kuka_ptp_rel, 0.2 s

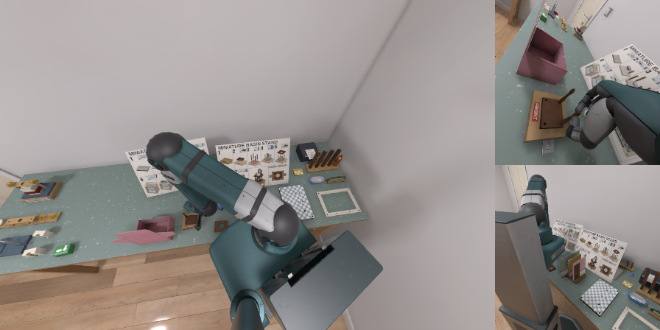R joints -31 61 131 -54 1, 399 223 68, 6 4 -100, 86 51 8, 4, tips 18 32 106, 18 58 108, 7 44 63. Torso joints 828. Base. Head -32 56. Camera 0 135 948, 47 -30 -83, -53 -85 0

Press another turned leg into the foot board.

GRIP(12.0)
SET_thumb({thumb_x 0.3, thumb_y -2.0, thumb_z 0.5})
SET_index({index_x -0.1, index_y 3.3, index_z -0.4})
SET_middle({middle_x 0.0, middle_y -0.1, middle_z 4.9})
